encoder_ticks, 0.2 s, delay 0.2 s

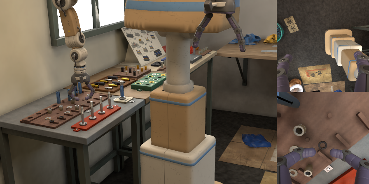R joints 20 72 -123 84 12 -11 -39, 5 -535 23, 0 0 -100, -73 69 0, 26, tips 0 -22 130, 0 21 131. L joints 117 48 -102 133 -84 19 -96, 294 284 415, 0 0 -100, 0 -100 0, 126, tips 0 75 146, 0 -74 147. Torso joints 731. Base. Camera 1383 713 641, -79 -53 -30, -54 84 -3
2278,2868,651,3002,2179,1923,1605,26,0,-22,130,0,21,131,3378,2589,892,3559,1093,2263,961,126,0,75,146,0,-74,147,731,0,0,2048

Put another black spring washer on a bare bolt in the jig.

2255,2824,658,2943,2186,1938,1629,26,0,-22,130,0,20,131,3378,2589,892,3559,1093,2263,961,126,0,75,146,0,-74,147,731,0,0,2048
